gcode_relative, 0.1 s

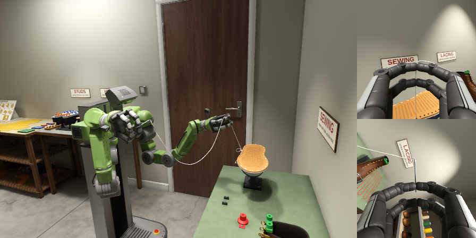R 481 -460 1248, 96 -29 1, -7 -19 98, 0, tips 18 -7 130, 18 5 131, -18 7 130, -18 -5 130. L 696 32 1157, 87 -38 30, -35 -92 -15, 0, tips 18 6 132, 18 -5 132, -18 -5 133, -18 5 133. Base. Camera 890 -1037 1444, -40 89 -24, 92 40 -5

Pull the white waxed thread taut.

T1 G91 G1 X7.6 Y27.0 Z-12.6 A4.2 B-1.2 C1.3 S0.3
T2 G91 G1 X-5.2 Y18.9 Z20.0 A-4.8 B0.1 C-0.4 S0.0
